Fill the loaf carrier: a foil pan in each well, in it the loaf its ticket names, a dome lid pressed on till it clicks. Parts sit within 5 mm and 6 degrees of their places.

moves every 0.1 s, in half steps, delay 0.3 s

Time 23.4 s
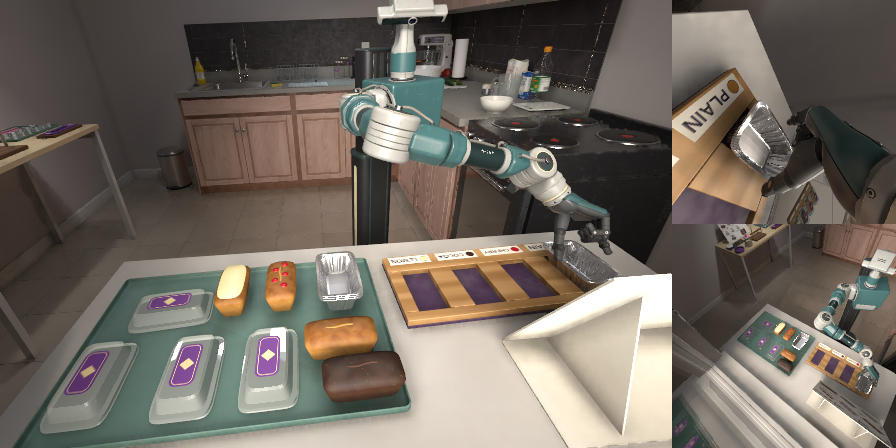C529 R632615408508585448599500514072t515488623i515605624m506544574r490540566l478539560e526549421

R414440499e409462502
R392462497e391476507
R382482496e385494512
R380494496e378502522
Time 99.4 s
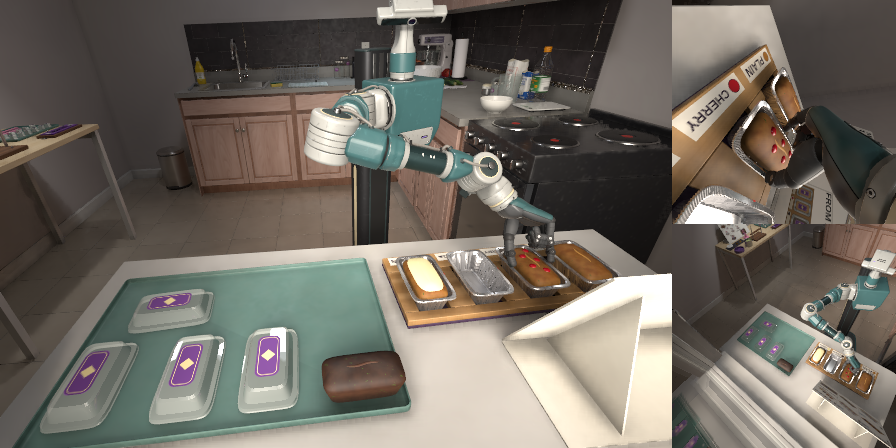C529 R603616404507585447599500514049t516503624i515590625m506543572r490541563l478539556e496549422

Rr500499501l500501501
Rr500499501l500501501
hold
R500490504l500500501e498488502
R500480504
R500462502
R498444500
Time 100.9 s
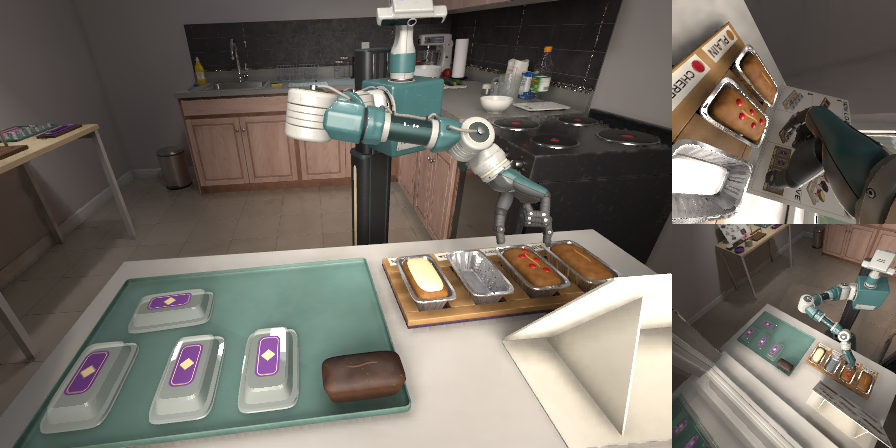C529 R588597394495585447599500490049t515503624i515590625m506543574r490540566l478539559e485539426

R399498431498550502500
R399498431498550502500
R400500429498550502500
R402500429500552502500e490502505
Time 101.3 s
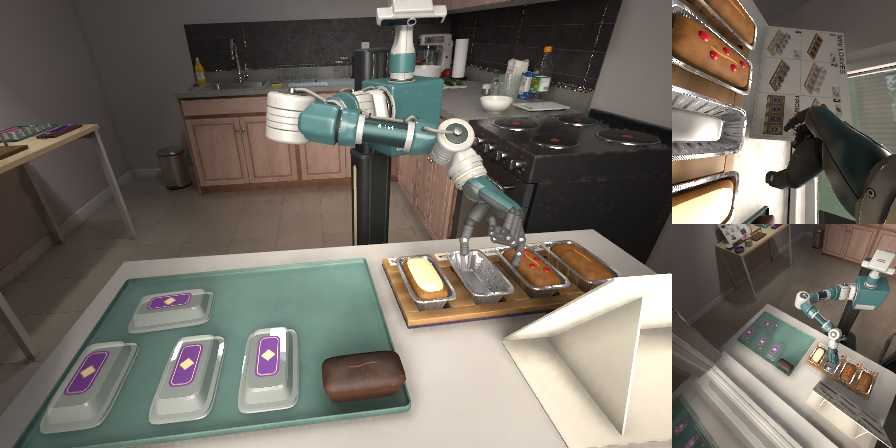C529 R565596379475584452589500454049t515503624i515590625m506543574r490540566l478539559e475541430

R400498429500552502500e498496502
R399498431498550502500
R401500431498548502500
R403506432500548502500
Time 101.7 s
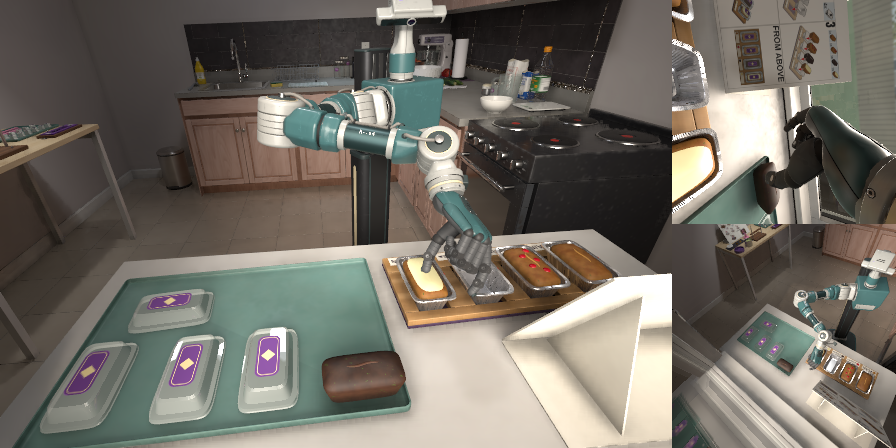C529 R543596364459584465565500424049t515503624i515590625m506543574r490540566l478539559e471543432

R413512438500544502500
R424520447498538504500e525506486
R445530463498528502500e525504486
R470538479498516502500e519510490
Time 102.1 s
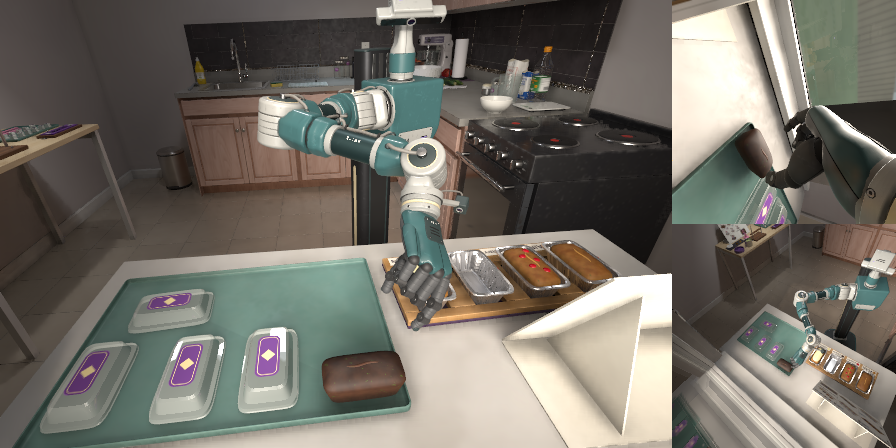C529 R518597347447583485529501404049t515503624i515590625m506543574r490540566l478539559e473544431

R489538491498506502500e513518491
R496530498
R500518502500500500500
R502508504
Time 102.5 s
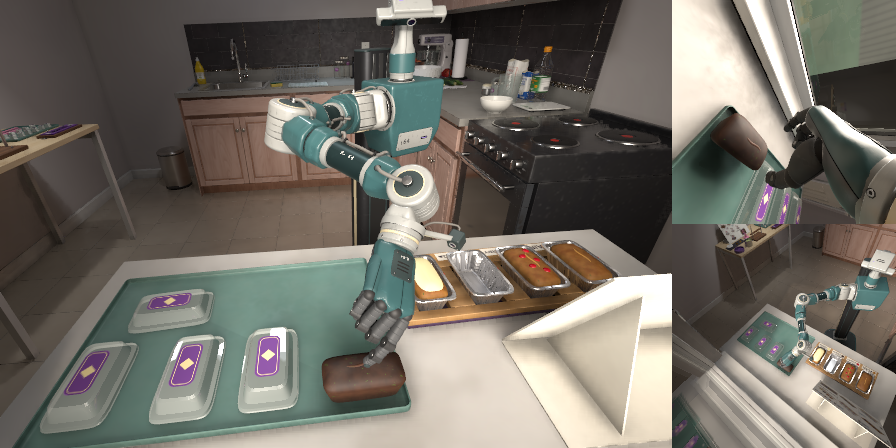C529 R508603340444583494512500401049t515503624i515590625m506543574r490540566l478539559e476545429

hold
hold
hold
hold
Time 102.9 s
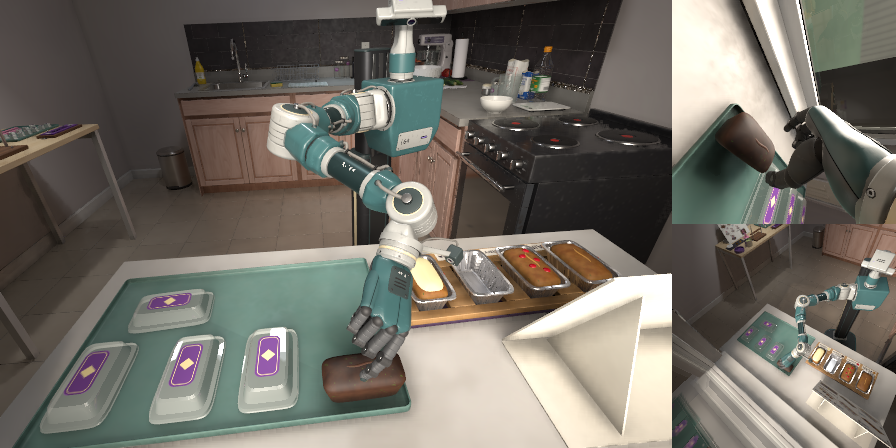C529 R507608340444583494511500401049t515503624i515590625m506543574r490540566l478539559e477547429

R502506502
R504516504500498500500
R505530506500496500500
R507538507498496498500
R506538504
R502532504
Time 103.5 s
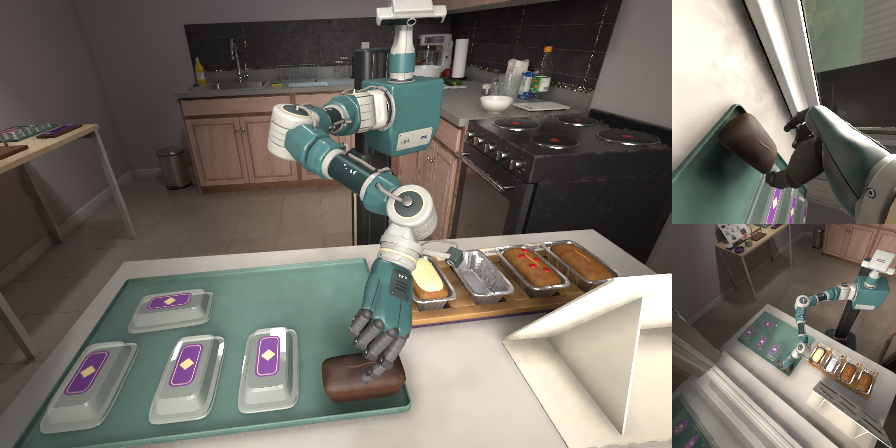C529 R507610340444583494511500401049t515503624i515590625m506543574r490540566l478539559e477548428

R502520504
R502512504
hold
R500500502
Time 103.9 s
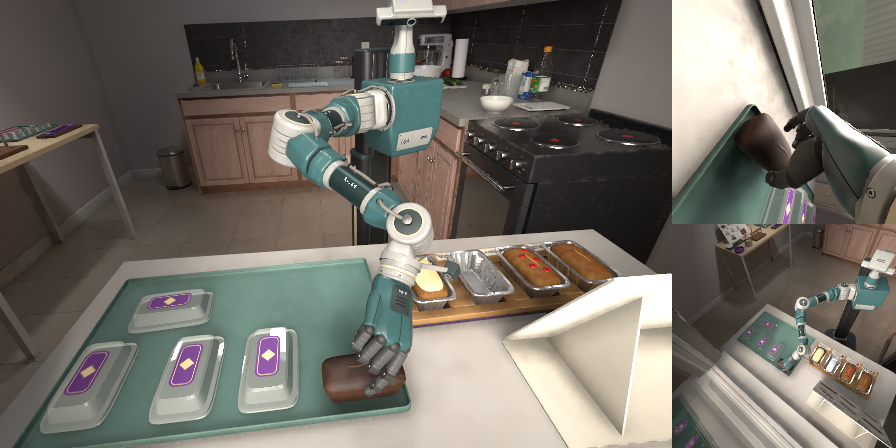C529 R508618340445583492513500401049t515503624i515590625m506543574r490540566l478539559e478551428

hold
hold
hold
hold
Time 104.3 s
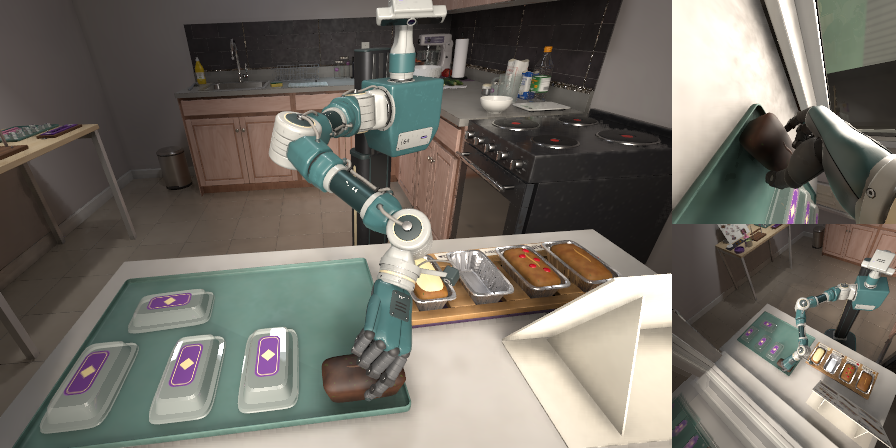C529 R508620341445583492513500401049t515503624i515590625m506543574r490540566l478539559e478552428

hold
R500496504
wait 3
Rt500506500i499494500
Rt500512500i499488500
Rt500512500i500487500
Rt500506500i500501500
Rt501503500i501496500m500500499
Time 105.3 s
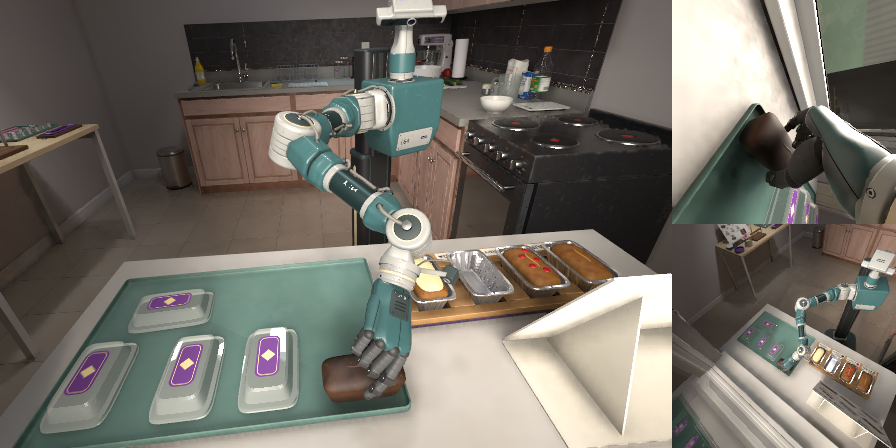C529 R508620341445583492513500401045t515506624i515587625m506543574r490540566l478539559e478552428

Rt501508500i501492500m500500497r500500497l501501498
R500494502t501506500i501489500
R500486502t500508500m500500497r500500497l501501497
R502472504m500500497r500500497l501500497
R502454504t499509499m500500497r500500497e498480502
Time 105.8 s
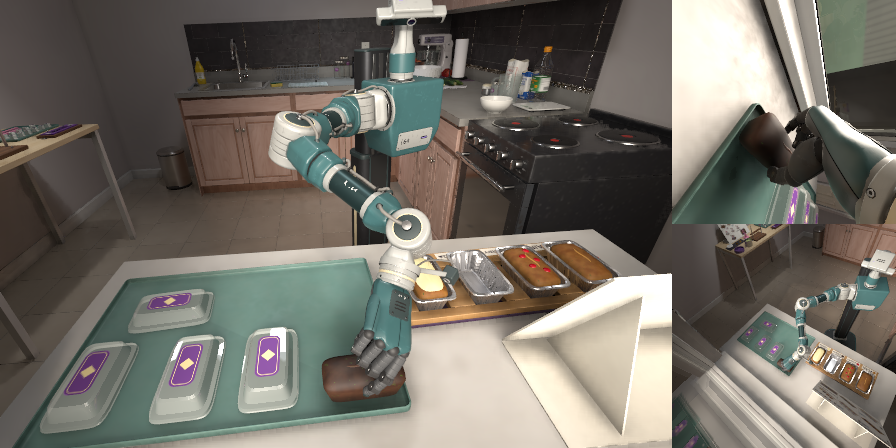C529 R508620341445583492513500401039t515510624i515584625m506543572r490540565l479539559e478552428

R505438508500496500500m500500497r500500497l500500498
R513426515500492500500t500510499i501492499m500500497r500500497l500500498
R529426533500480500500
R554432553500464502500t500508500i500491499m500500497r500501497l500501498
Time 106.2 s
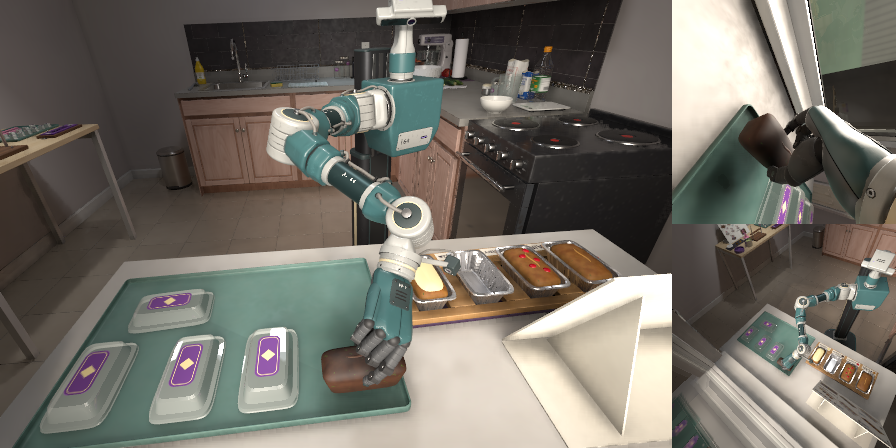C529 R508613341445583492514500401037t515511624i515582626m506543569r490540561l479540555e477549429

R570448572500452502500
R581468581500444500500e457492528
R585484586500440500500m500501498r499501499l500501498e464498525
R585494588500440500500e472504520
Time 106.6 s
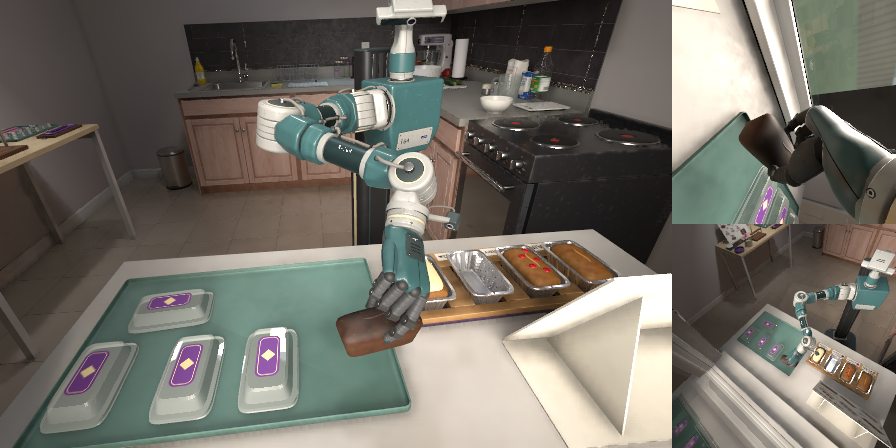C529 R517599348447583481533500406035t515512624i515581625m506543566r491540558l479540553e471545432

R585498588502440500500t500510499i501491499r499501499e477508516
R587500586502438500500e481506512
R587500586500438498500e489500509
R585500586500438498500m500501499r500502499
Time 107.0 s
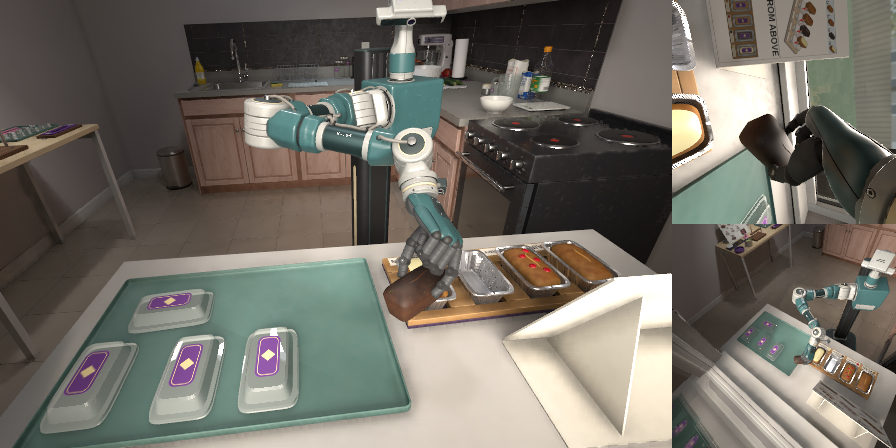C529 R535596366460583460570500429035t515512625i515580625m506544563r490541557l478541551e463544438

R583500583500440500500
R580502579500442500500
R574504573502448498500
R565508562502454498500e515490489
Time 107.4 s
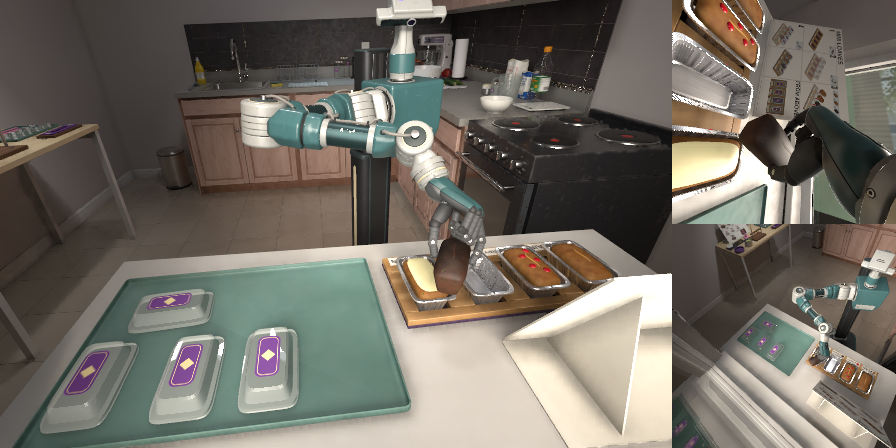C529 R554595383482583447594500467034t515513624i515579625m506545563r490543556l478542551e461545439

R552514551500462500500
R537520535500472500500
R522524524502484500500
R509520511
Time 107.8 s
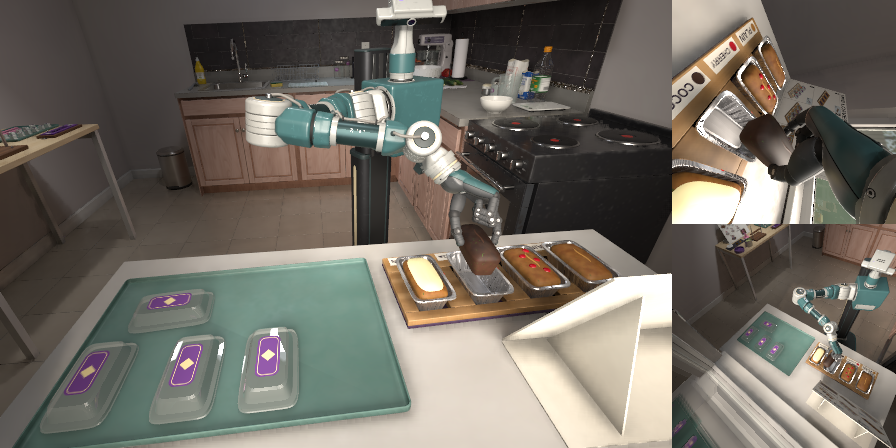C529 R569597397502583444600500503034t515514624i515579625m506545562r490543555l478542551e464544437

R504514504
R500508502
hold
hold
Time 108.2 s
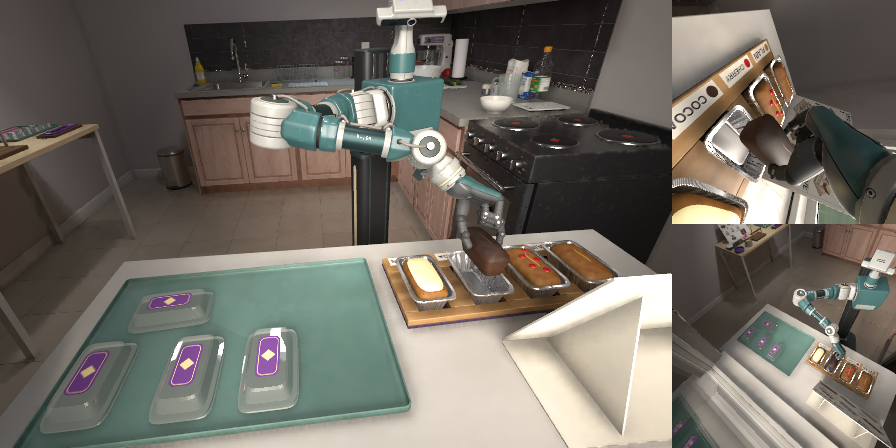C529 R573602401507583445599500514033t515514624i515579625m506545562r490543555l478542551e466544435

hold
hold
R502506502
R502514502
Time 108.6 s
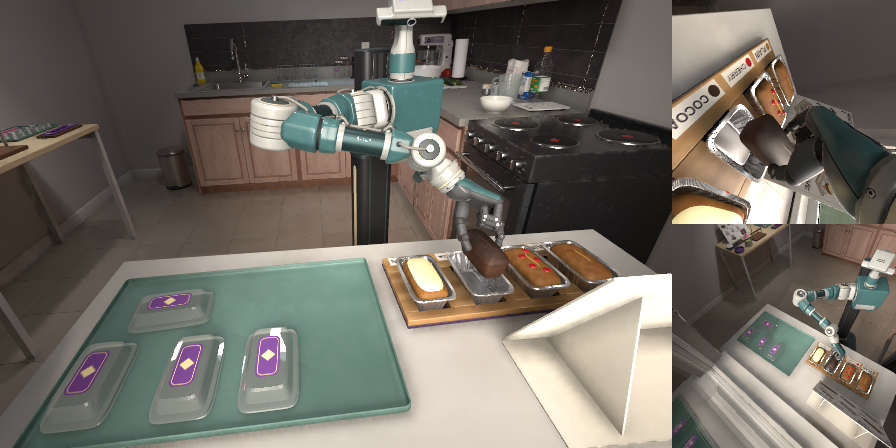C529 R573603401507583445599500513033t515514624i515579625m506545562r490543555l478542551e466545435

R502524502498498500500
R502532502
R500536502
R500534502
R502528502
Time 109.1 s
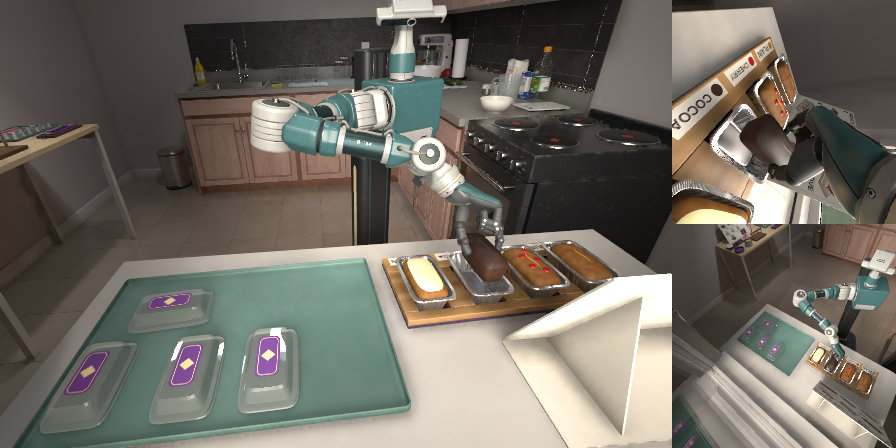C529 R573606401508583445599500514033t515514624i515579625m506545562r490543555l478542551e467546435

R502522504
R500514504
R500508504
hold
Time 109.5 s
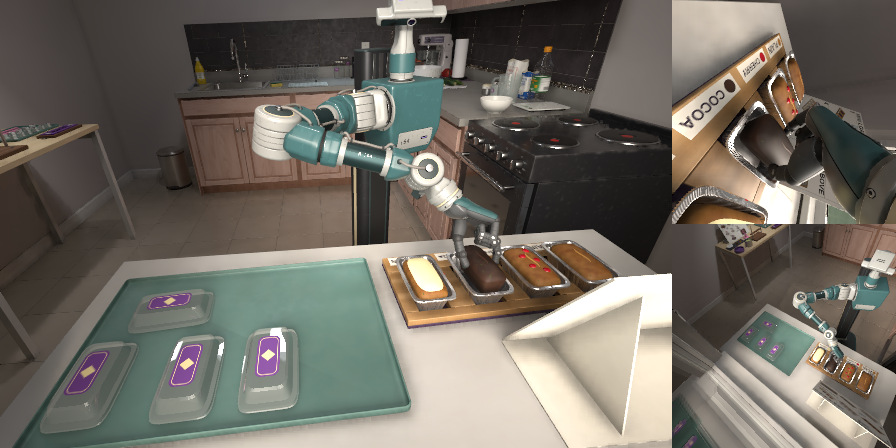C529 R573613401508583445599500514033t515514624i515579625m506545562r490543555l478542551e468549434

R502498502
hold
hold
Rt500506500i500494500
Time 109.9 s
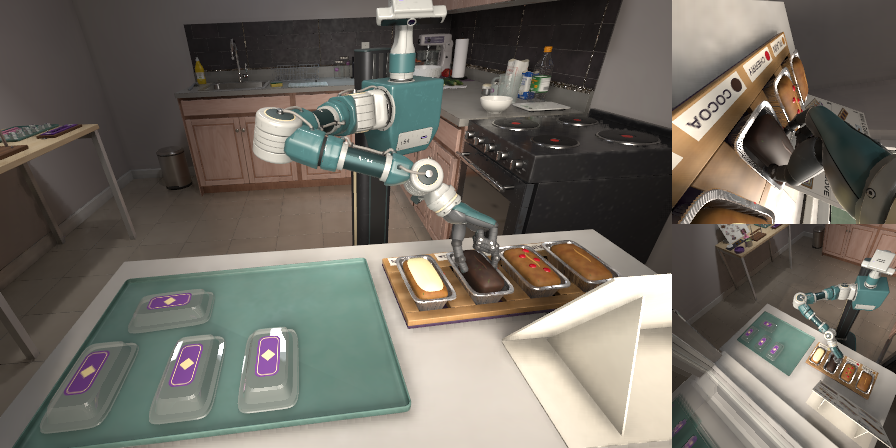C529 R573616401508583445599500514033t515514624i515579625m506545562r490543555l478542551e468550433

Rt500502500i500498500
Rt500499500i500501500
Rt500499500i500501500
Rt500498500i500502500
Rt500494500i500506500m500499504r500498504l500499503
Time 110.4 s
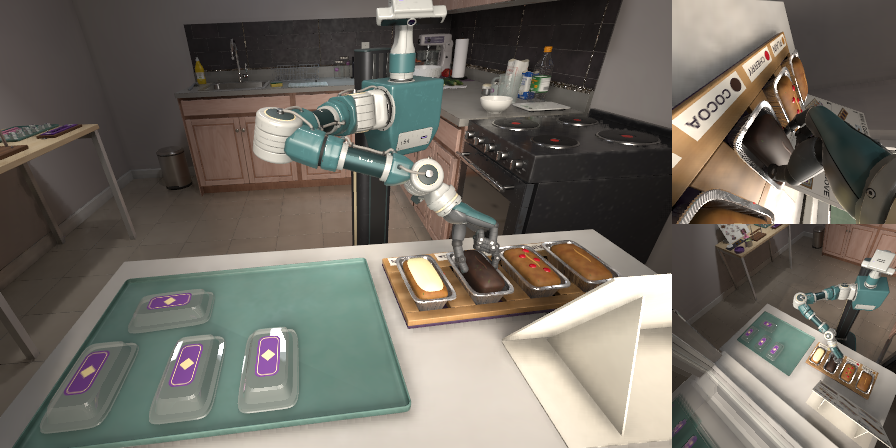C529 R573616401508583445599500514034t516513625i515580625m506545562r490543555l478542551e468550433

Rt500489500i500512500m500499506
Rt500488500i500512500r500498507l501498506
Rt500490500m500500506r500500504l500499503
Rm500500506r500500504
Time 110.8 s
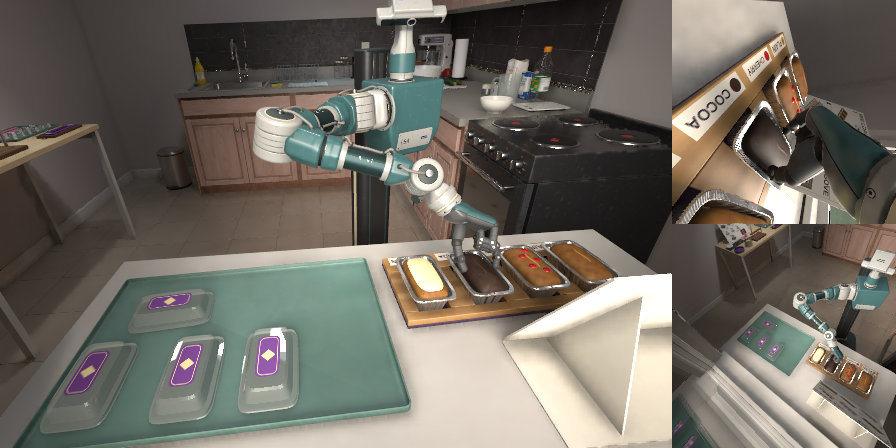C529 R573616401508583445599500514039t516511625i515584625m506545564r490542557l478541552e468550433

Rm500499505r500500502l500500502
Rm500499503r500500502
Rt500501500r500500502
Rl501500502
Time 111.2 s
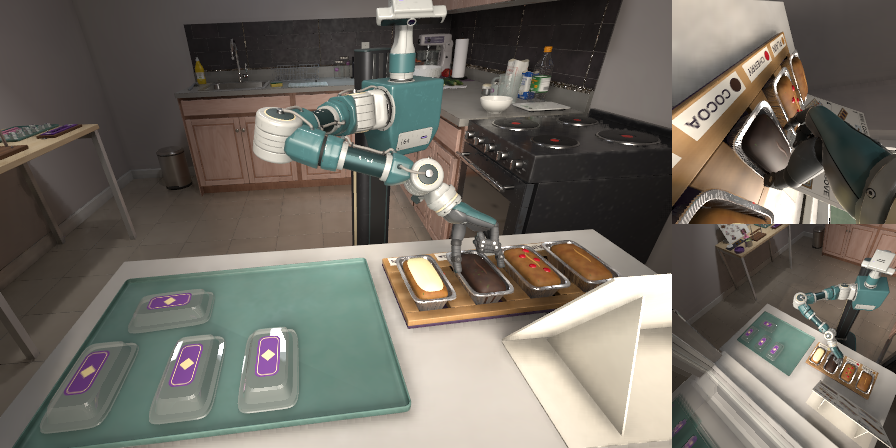C529 R573616401508583445599500514055t516499625i515594625m506544572r490541563l478540556e468550433

R502494502r500499501
R502484502r500499501
R500472504
R498454504
R492438503500502500500e485474513
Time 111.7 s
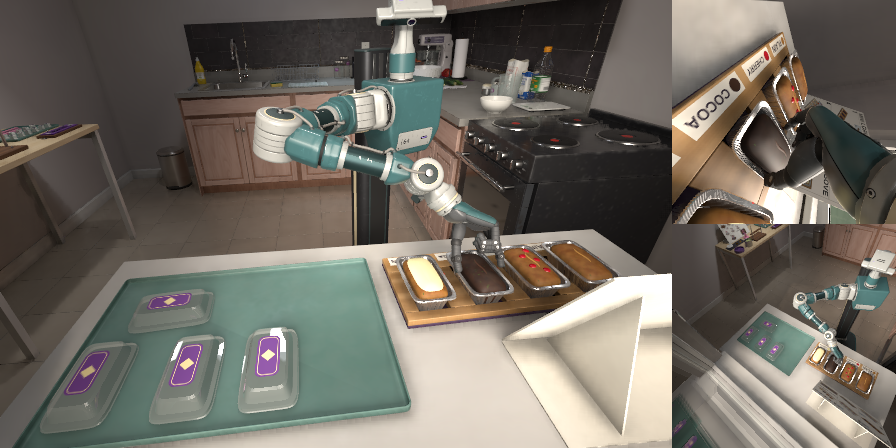C529 R573615401508583445599500514054t515500625i515594625m506543574r490541565l479539559e468550433

R462432501500512500500e463480529
R428438498502520500500e438496549
R400458497502528500500
R386476494500532500500
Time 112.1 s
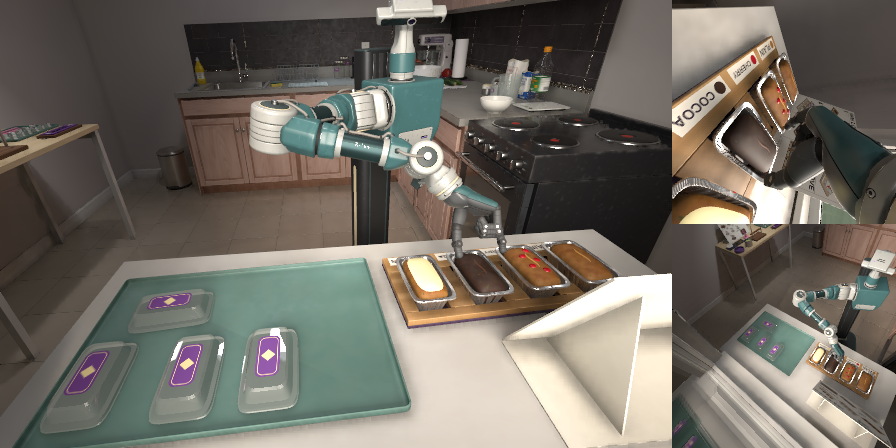C529 R572604400507583444599500513054t515500625i515594625m506543574r490540566l479539559e466546435

R382490494500534500500
R380496494502534500500
R380500492502534502500
R380500492500534502500
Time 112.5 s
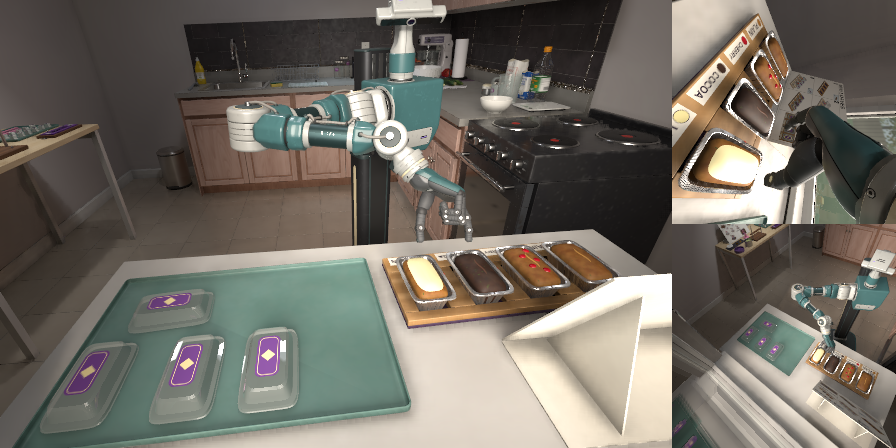C529 R549596399496583444600499491054t515500625i515594625m506543574r490540566l479539559e451549448

R378500492500534502500e460548587
R378500494502534500500e469550586
R380500492502534500500e477544578
R380500492500534500500e484538575
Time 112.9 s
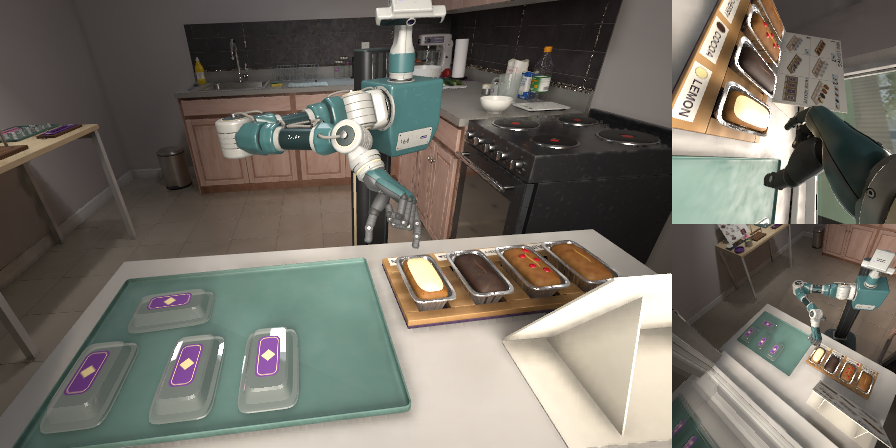C529 R522596397482583448594499467054t515500625i515594625m506543574r490540566l479539559e438559467

R378500492500536502500e488532567
R378500492500534502500e493524558
R380500490500534500500e496520550
R380500490502534500500e499518538
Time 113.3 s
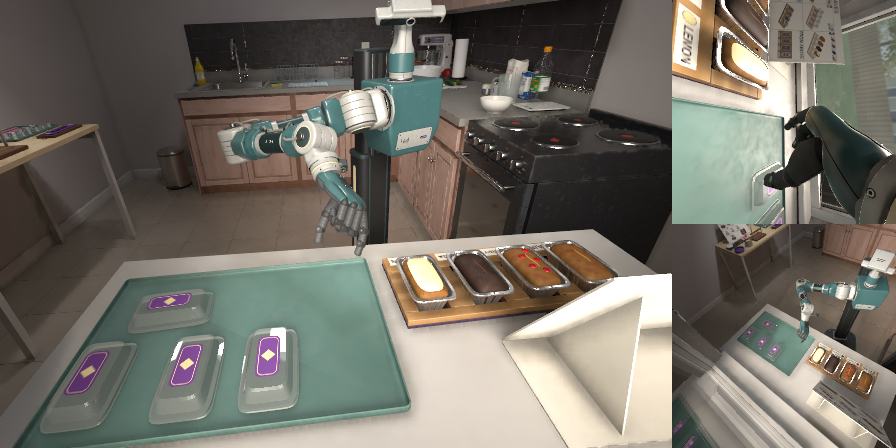C529 R495596395470584455583499444054t515500625i515594625m506543574r490540566l479539559e432568484

R380498490500534500500e499512534
R378498490500534500500e500508526
R378498490500534502500e501506516
R380500490500534502500e501506508
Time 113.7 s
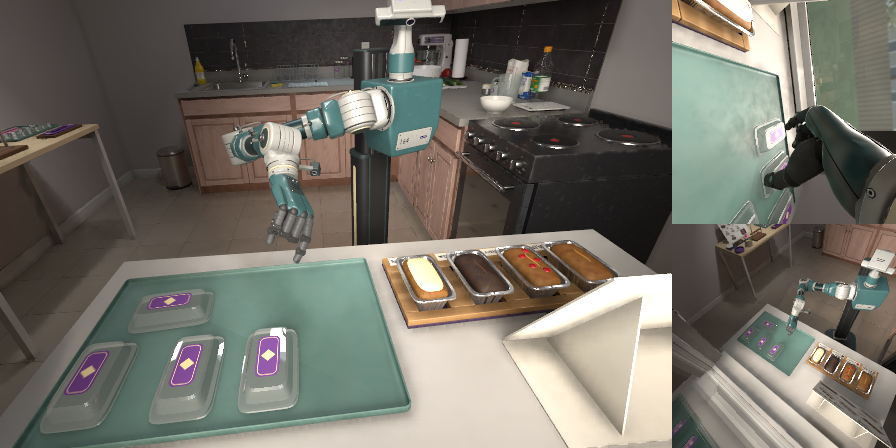C529 R468596393460584464566500425054t515500625i515594625m506543574r490540566l479539559e431573495

R380502490500534500500e500500502
R380504490500534500500e501500494
R384514490500534500500
R395528489500530500500
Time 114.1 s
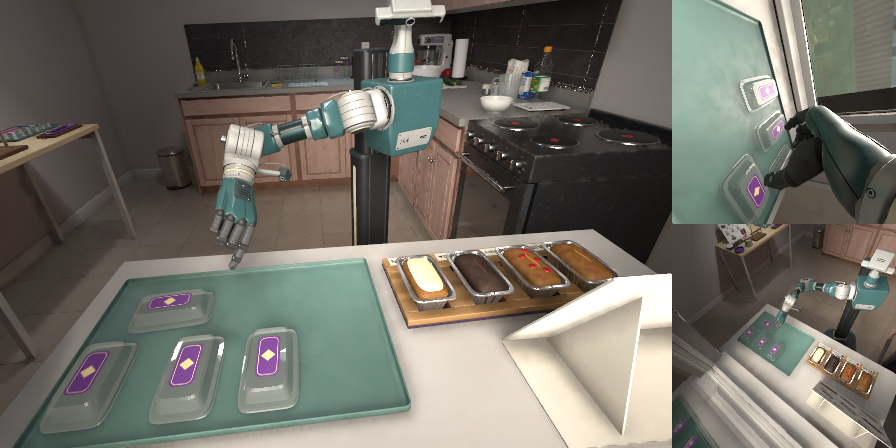C529 R441596391452584476545500411054t515500625i515594625m506543574r490540566l479539559e431575500

R416544491500524502500
R442556495500518502500e503508492
R470558497
R490552499498504502500
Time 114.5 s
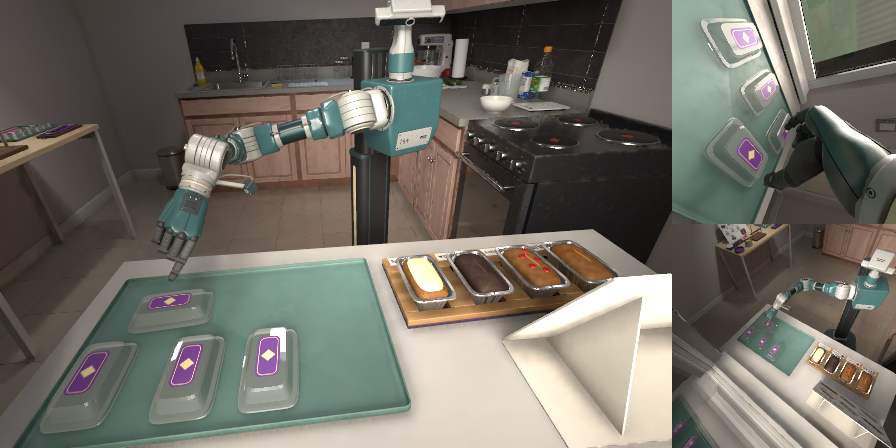C529 R416601389449585488523500403054t515500625i515594625m506543574r490540566l479539559e431574499

R498538500
R502526500
R504512500
R504504502
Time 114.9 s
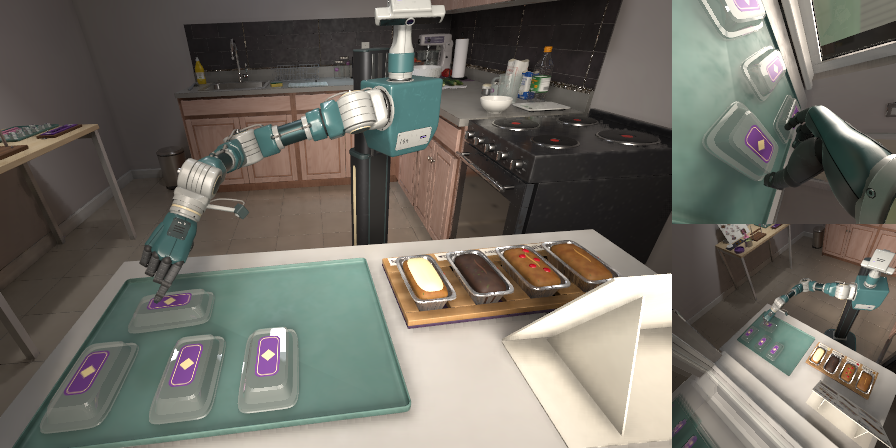C529 R410613388447585491516500401054t515500625i515594625m506543574r490540566l479539559e431576499

R502500500
R502500500
hold
hold
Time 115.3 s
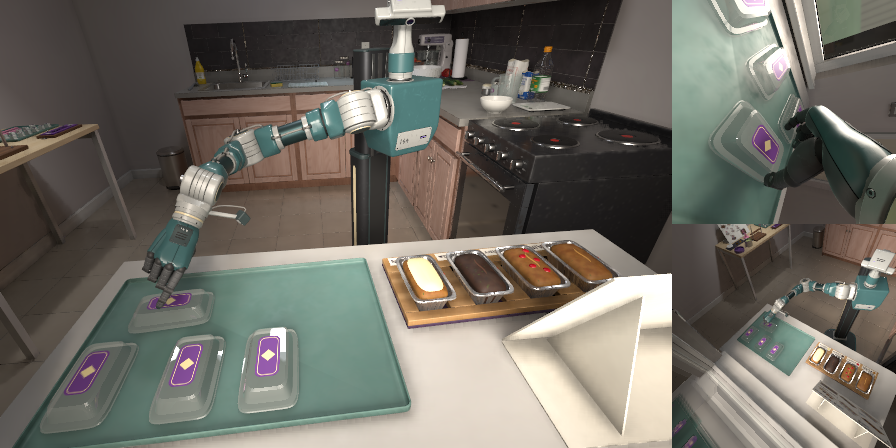C529 R410615388447584491516499401054t515500625i515594625m506543574r490540566l479539559e432576499

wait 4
R504500500
hold
R502498500
hold
R502500500
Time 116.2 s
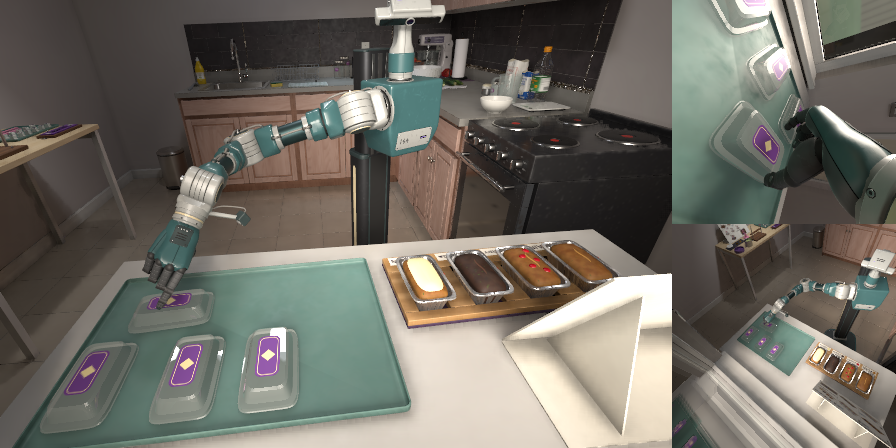C529 R410616388447585491516499401054t515500625i515594625m506543574r490540566l479539559e432576499

R502506500
R502512498502500500500
R504522496502498500500e503508490
R504530496
R504530498
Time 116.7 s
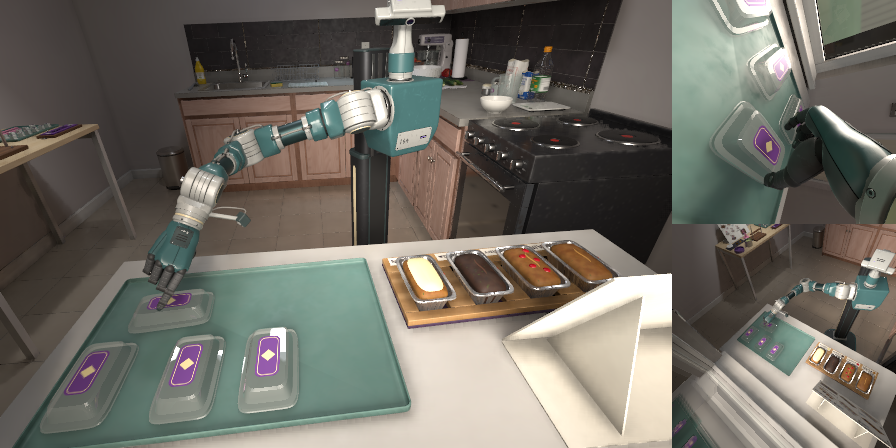C529 R410617388447585491516499401054t515500625i515594625m506543574r490540566l479539559e432576499

R504524500
R502516502
R500510502
hold
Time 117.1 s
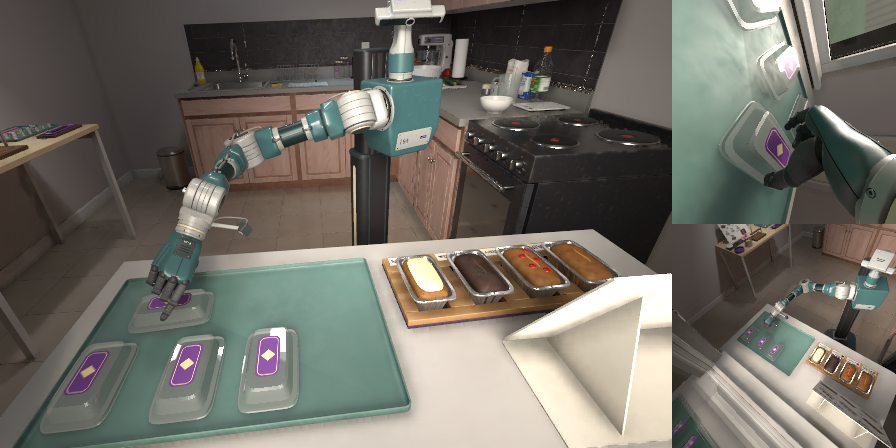C529 R410623387447585491517500401054t515500625i515594625m506543574r490540566l479539559e432577498

hold
hold
Rt500504500i500494500
Rt500510500i500489500
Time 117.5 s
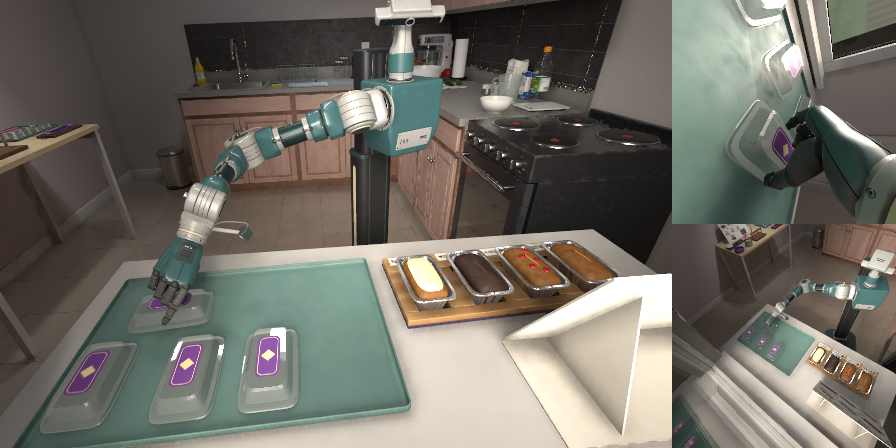C529 R410625387447585491517500402054t515500625i515594625m506543574r490540566l479539559e432578498

Rt500511500i500488500
Rt500503500i500499500
Ri500496500r500500499
Rt500505500i501493500m500500497r500500497l500500497
R502494500
R502484500t500508500i501492500m500500497r500500497
R504468502i500492500m500500497r500500497l501501498
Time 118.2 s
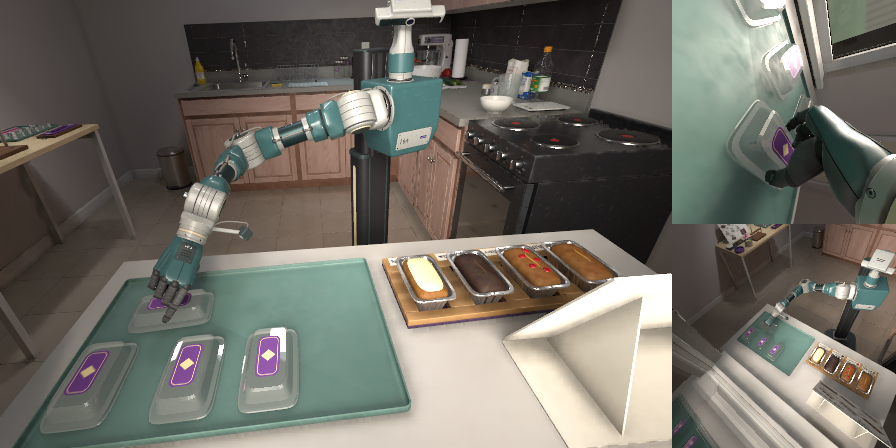C529 R410625387447585491517500402047t516504625i515588625m506543574r490540566l479539559e432578498

R504450502t500508500m500500497l501501498
R508432503500498500500i500492500m500500497r500500497l501501498e498492496
R518418504500496498500m500500497r500500497l500500498e499492494
R542414506500492500500e498492498
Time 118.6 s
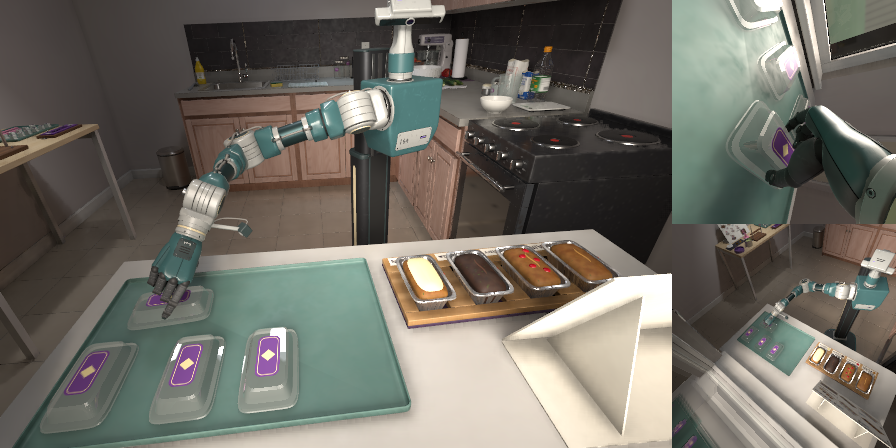C529 R410621387447585491517500401045t515505624i516586625m506543570r490540562l479540556e432577498

R574418508502486500500m500501497r500501498l500501498e498492496
R601436511502480500500e498494498
R617460512500476500500e498494502
R625482515500476500500r500502499e500498498
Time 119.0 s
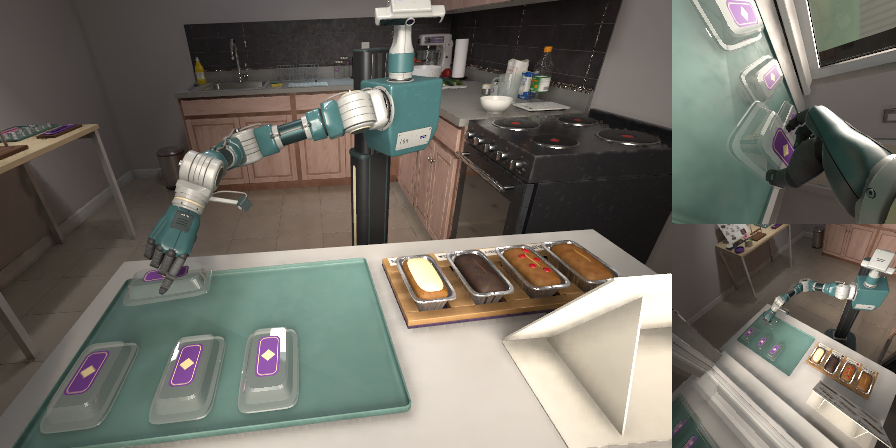C529 R415605388448585489521500402044t515505624i515585625m506543567r490540559l479540553e431575498

R627494515500476500500e501498492
R629498515500474500500t500508500i500492500e501496486
R629500515502474500500e500492478
R629500515502474498500e501488470
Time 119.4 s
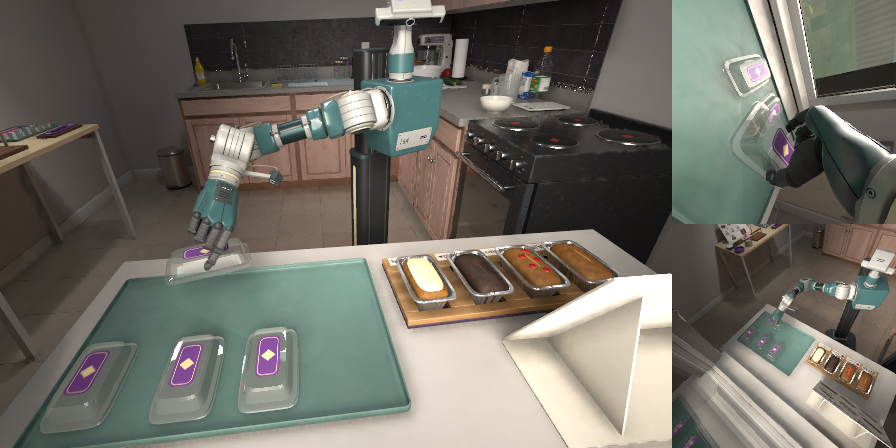C529 R438596390450585481536500407044t515506624i515585625m506544565r490541558l479541552e431574498

R627502515500474498500e503486464
R627498513500476500500e502480456
R629498515500476500500e507478444
R629500515500474500500
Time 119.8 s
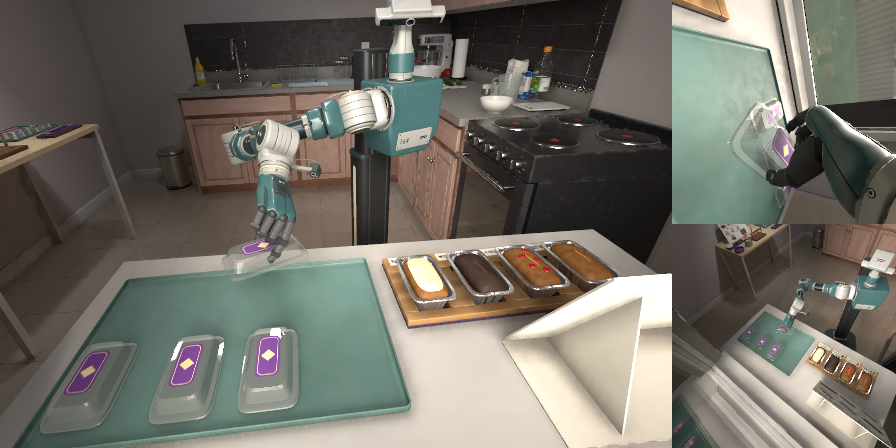C529 R466596393455585472553501415043t515506624i515584625m506544565r490543557l479541552e431572493

R627498515500474498500
R625498515500474498500
R625498515500474500500
R627498515500474500500
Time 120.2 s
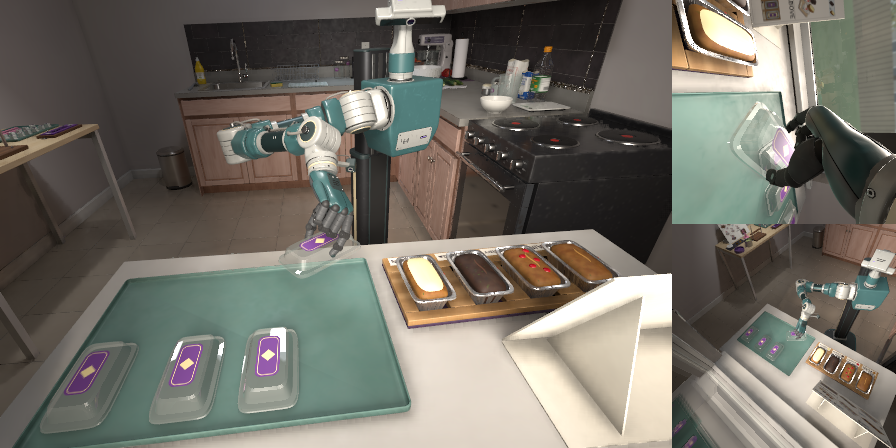C529 R494596396460584464568501427043t515506624i515584625m506544565r490543557l479541552e433567481

R627500515500474500500
R627498515500474500500
R625498515500476498500e573450416
R625498517500476498500e579448422
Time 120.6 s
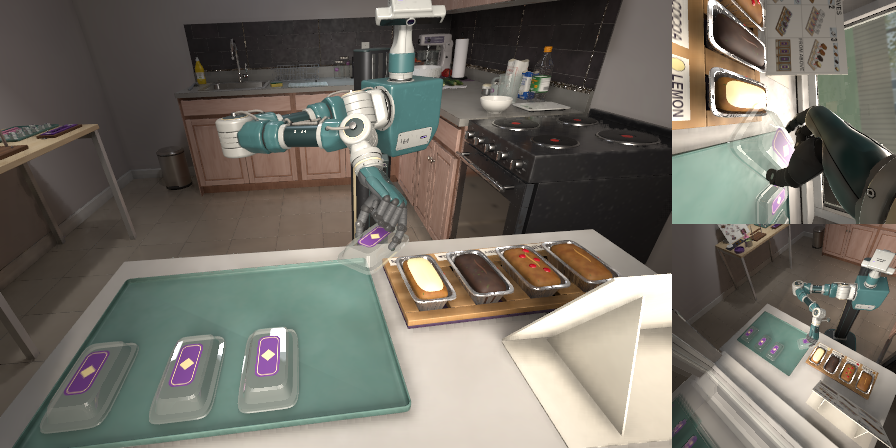C529 R521596398468585457581501441043t515506624i515584625m506544565r490543557l479541552e440556462

R625496517498474500500
R625498517500474500500
R625498515500474498500
R625498515500474498500e601476450
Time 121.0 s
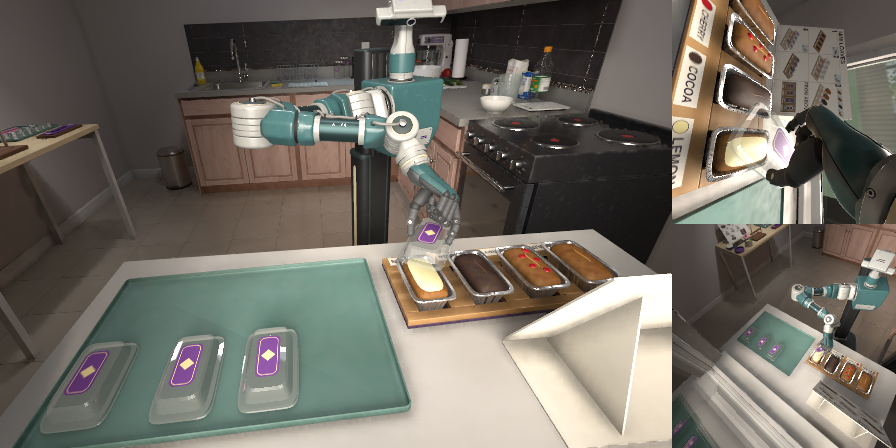C529 R549596401477585452590501457043t515506624i515584625m506544565r490543557l479541552e456545443

R625498517500474498500e604478459
R625496517498474498500e603482467
R625496515498474498500e603488475
R623498515500474498500
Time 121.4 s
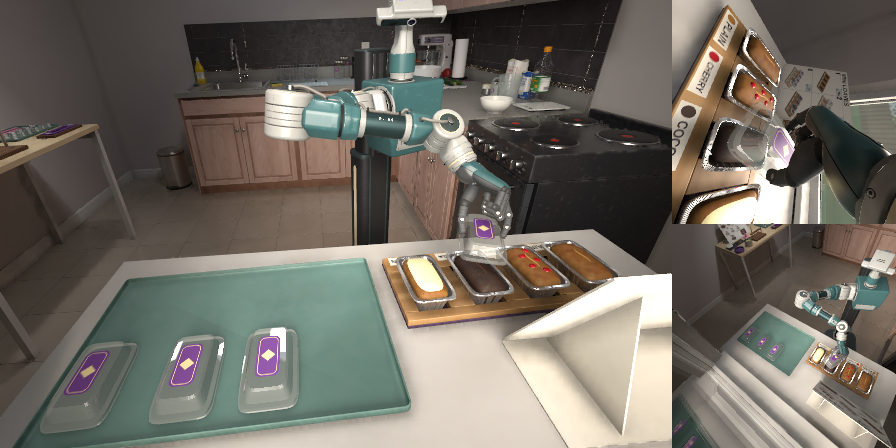C529 R577596403486585449597501475043t515507624i515584625m506544565r490543557l479541552e478538429

R621498514500476500500
R611500512498478500500
R599502511498480498500e581504497
R582508509500482498500e566504502
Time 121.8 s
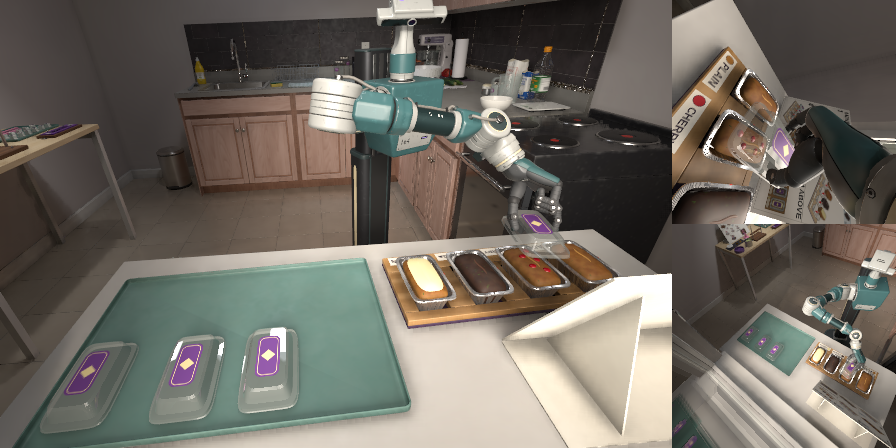C529 R604596407496585448600501494043t515507624i515584625m506544565r490543557l479541552e502535423

R564514507500486498500
R540518503498490498500
R516518501
R502518500
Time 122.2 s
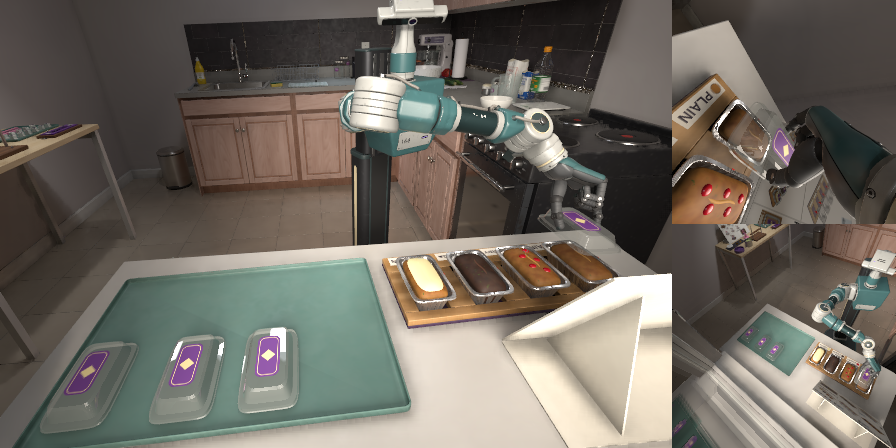C529 R627597409504585448600501509043t515507624i515584625m506544565r490543557l479541552e521535423

R500510502
hold
hold
R500500502
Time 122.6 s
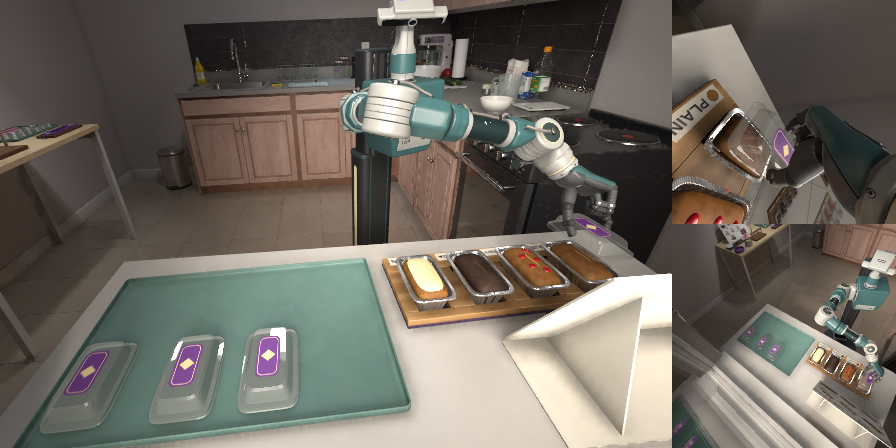C529 R632601409507585447599500514043t515507624i515584625m506544565r490543557l479541552e525538422

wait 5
R500500504
hold
hold
hold
R500506502
